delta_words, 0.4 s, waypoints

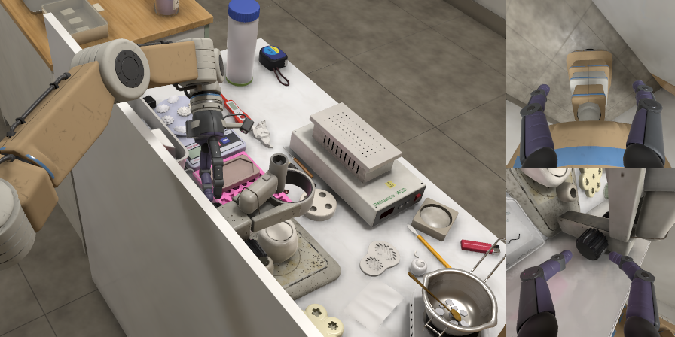R -13 825 771, 12 59 -80, 21 -80 -56, 57, tips 0 -37 146, 0 37 147. L -492 749 786, 0 100 0, 98 0 -17, 126, tips 0 75 146, 0 -74 147. Camera 1010, 5 70 71, 100 -7 0

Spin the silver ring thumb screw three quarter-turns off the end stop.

R down 14 near 4 tipnear 1 ccw 4 tipleft 5 close 1t500501500i500499500 L right 1 tipaway 0
